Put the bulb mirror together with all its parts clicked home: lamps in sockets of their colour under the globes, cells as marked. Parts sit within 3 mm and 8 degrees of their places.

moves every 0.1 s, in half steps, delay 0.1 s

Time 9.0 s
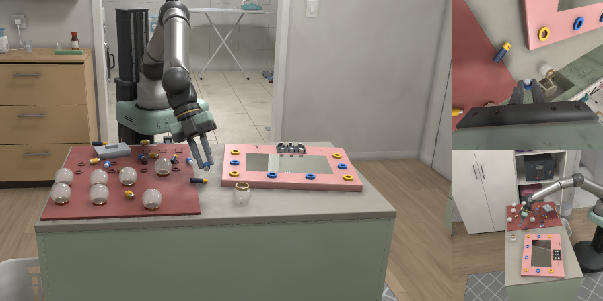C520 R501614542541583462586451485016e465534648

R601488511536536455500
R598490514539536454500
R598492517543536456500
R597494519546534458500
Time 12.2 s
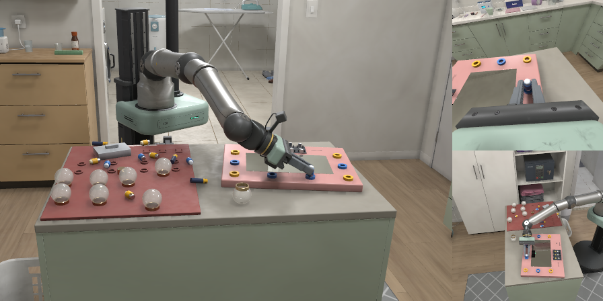C520 R565623557587550498498500400016e478572639

R500530500
R499540501
R499542501
R499538501
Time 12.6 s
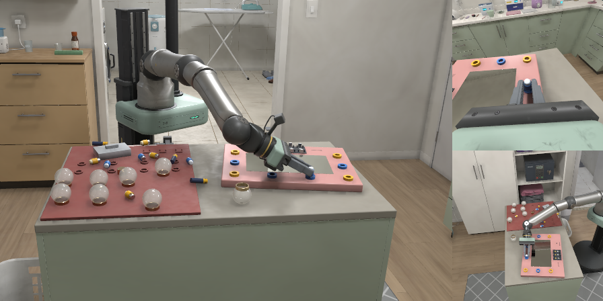C520 R565624557588547498498499400016e478573638

R499520501
R499502501
R500498503
R499498501
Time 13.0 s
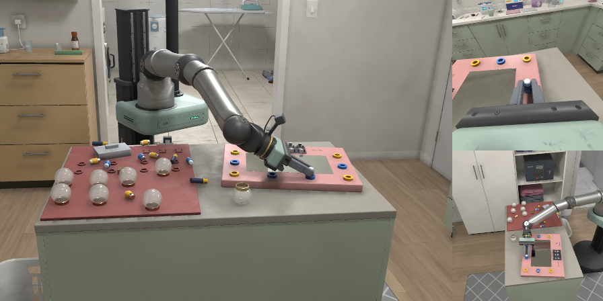C520 R566624557587549498498500400016e478572638

hold
hold
R499500501501500501510
R499500501501500501508
hold
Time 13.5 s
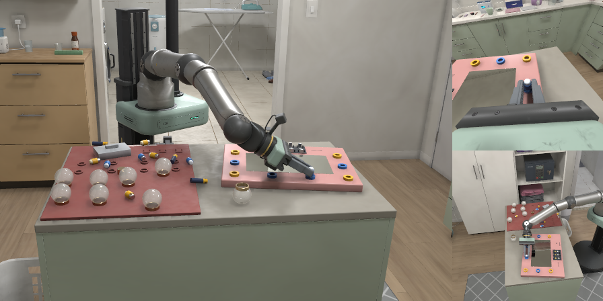C520 R565624557587549498498500400025e478572638

R500496500
R500484500
R496472499497498500500
R477464487483494504500
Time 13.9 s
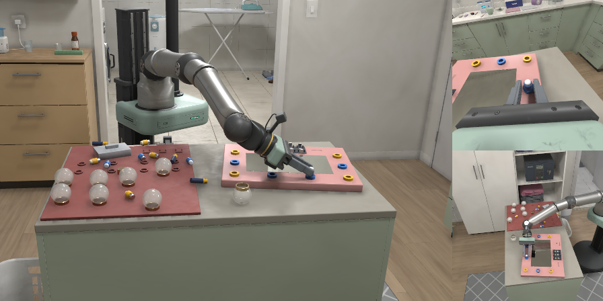C520 R565621558587550498498500400024e478570639

R452464472469490507500e486466501
R430468460454484509500
R419478455444478514503
R409484454441476517500
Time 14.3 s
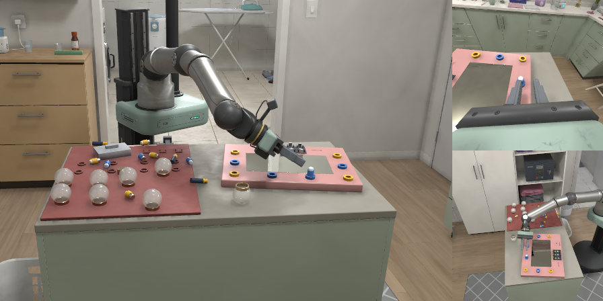C520 R554614551584553492508472404024e473562638

R408486456441476517500
R406490460441474519500
R406492463443474521500
R404494466444472522500
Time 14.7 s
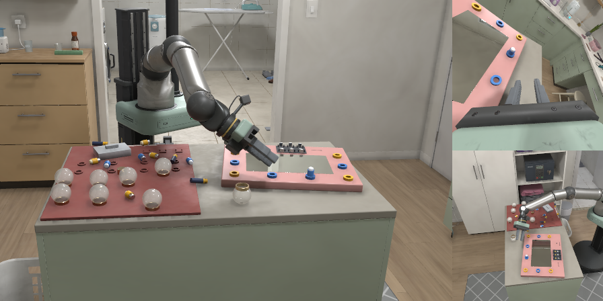C520 R533611541579559482532436430027e464556637

R402496467447472525503
R401496469447470528500
R400496473447468528500e469480501
R400498476450468528500
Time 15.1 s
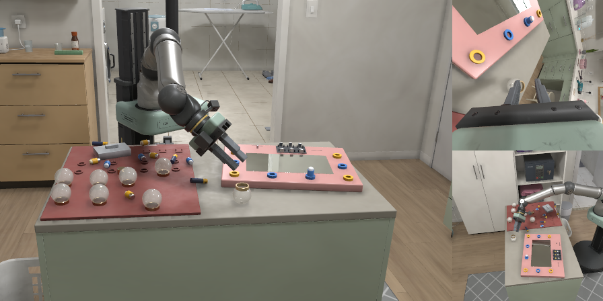C520 R511610534572564474557424470030e455551637

R400500479450468530500
R399502480453468533500
R397500485455466534500
R398502487458464534500
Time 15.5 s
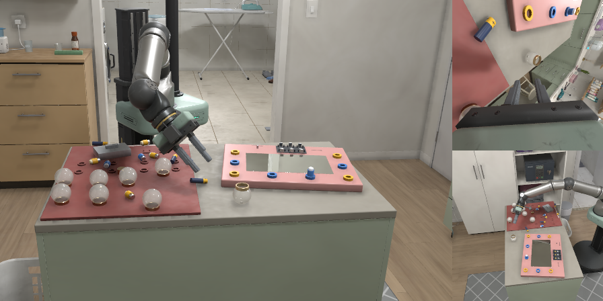C520 R488610529564569466576437514030e447547637

R396504492459464536500
R396506494459464536500
R397506497461464537500
R405510500468466535500
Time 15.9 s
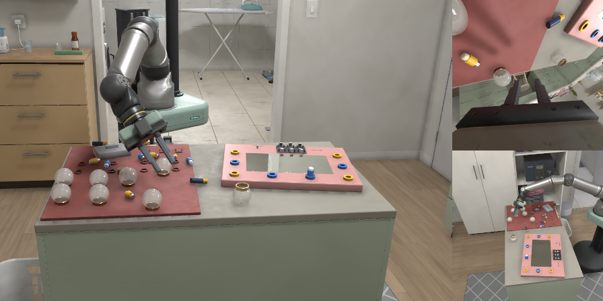C520 R465611528555573459580469552030e438543639

R418512501473468532500
R439518501480476525500
R458524502488484516500
R480524501493492507500
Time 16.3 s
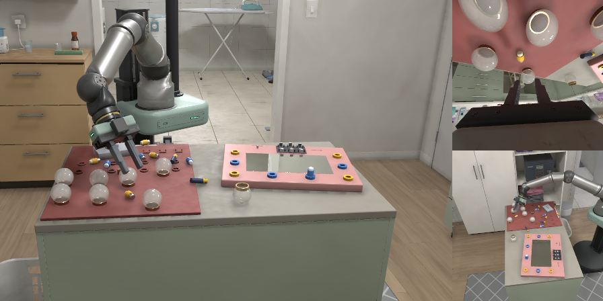C520 R448614528547576456570497571030e432543639

R494518500
R501508501
hold
hold
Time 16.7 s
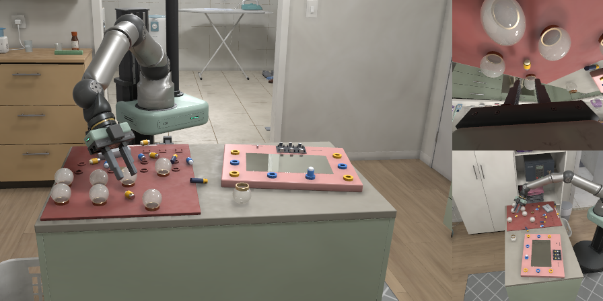C520 R447617528547576456569500573030e431543639

R501500499
hold
R500502500
hold
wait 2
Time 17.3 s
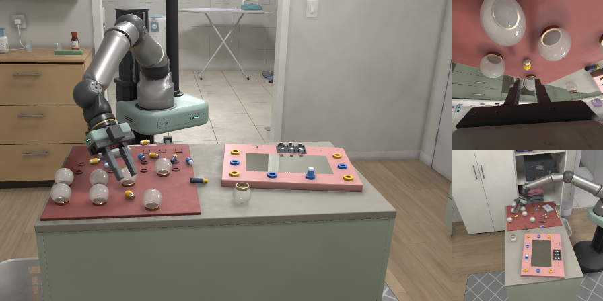C520 R447618528547576456569500573030e431543639

R501516501506506497500
R502534504508512494500
R501546501505510494500
R500550503504506496500
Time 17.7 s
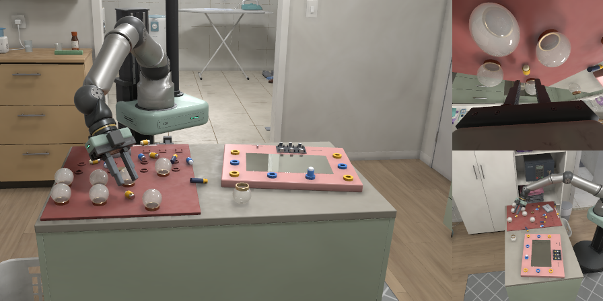C520 R447624528547577456573495568030e431546638

R500540500
R500524500
R500510500
hold
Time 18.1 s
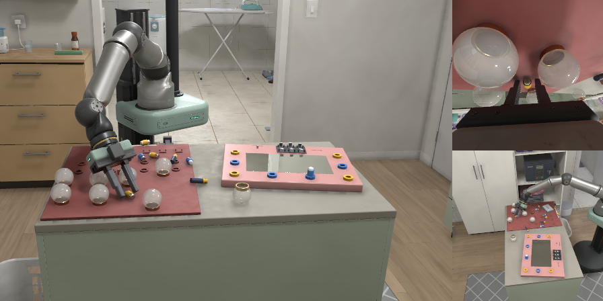C520 R447630529547577456574493567030e430549636

hold
R500500500500500500490
hold
hold
hold
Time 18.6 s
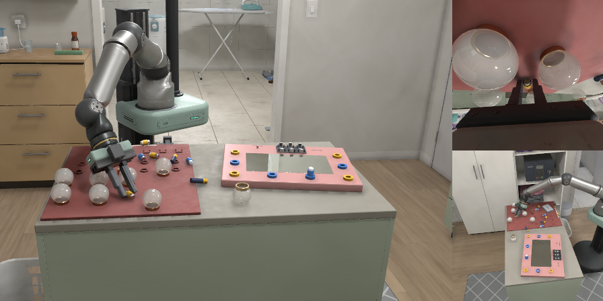C520 R447630529547577456574493567020e430549636

R500500500500500500480
hold
hold
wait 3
R500484500
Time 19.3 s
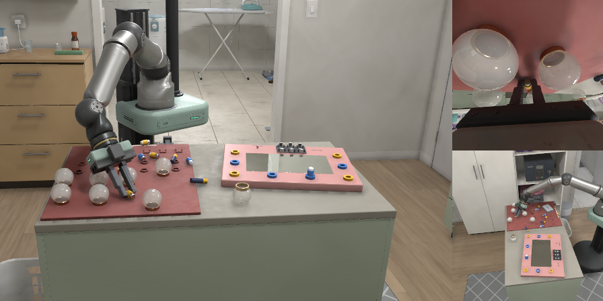C520 R447630529547577456574493567016e430549636

R504468498501502499500
R527456495508512494500
R555452491516526485500e547484505
R580456490522538479500
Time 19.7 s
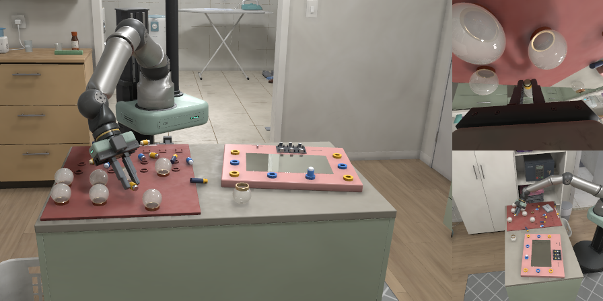C520 R453621527547577456579485559016e436545638

R596464487527546476500
R604474490530548473500
R606482494530548470500
R606486497527550471500
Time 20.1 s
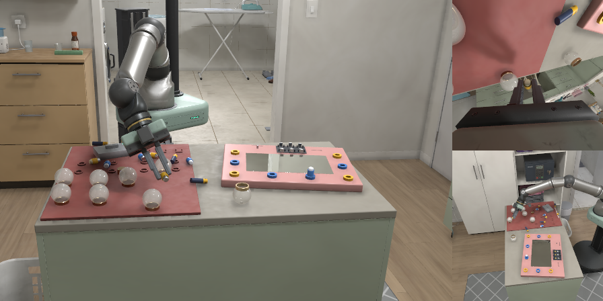C520 R475615525547577456588458522016e450545638

R608488498529550472500
R609488502530550470500
R606490505528548469500
R605492510527548468500
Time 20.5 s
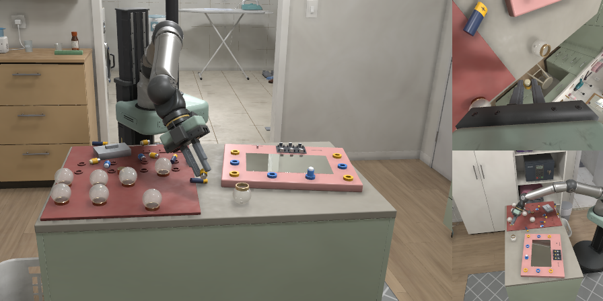C520 R499612526547576455576439478016e463548640

R607494511527548468500
R607496517528546469500
R607496520528546469500
R604496522527546468500
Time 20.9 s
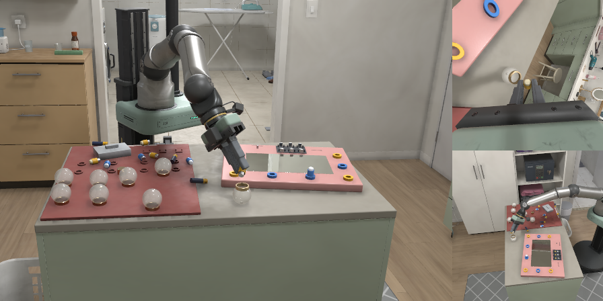C520 R523611529549574454546433441016e475551643

R604496525527544468500
R605500528527542468500
R605500531528542466500
R601500535528542466500
